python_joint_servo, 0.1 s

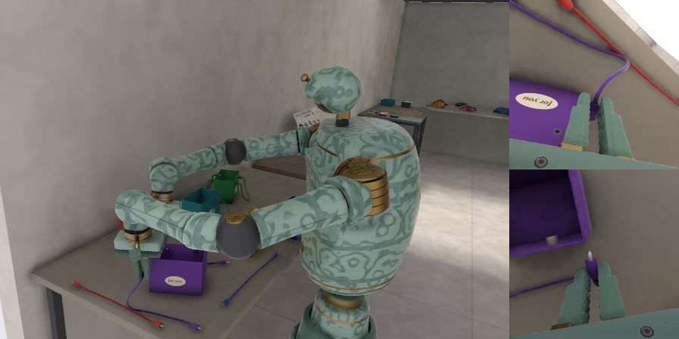R joints 87 6 -84 57 -127 96 114, 586 -5 100, 1 16 -99, 100 -5 0, 11. L joints 85 27 -80 66 -126 100 93, 598 173 98, -2 -16 -99, 100 -6 -1, 11. Torso joints 304. Base. Camera 367 1050 688, -5 -95 -31, -100 3 6
right.servo_j([1.510, 0.097, -1.458, 0.991, -2.208, 1.681, 1.983])
right.gripper.move(0.011)
left.servo_j([1.476, 0.479, -1.395, 1.152, -2.194, 1.749, 1.622])
left.gripper.move(0.011)
torso.move(0.304)
base.move(0.000, 0.000, 0.000)

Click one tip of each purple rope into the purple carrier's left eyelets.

right.servo_j([1.511, 0.095, -1.458, 0.986, -2.207, 1.682, 1.980])
right.gripper.move(0.000)
left.servo_j([1.476, 0.479, -1.395, 1.151, -2.193, 1.749, 1.622])
left.gripper.move(0.000)
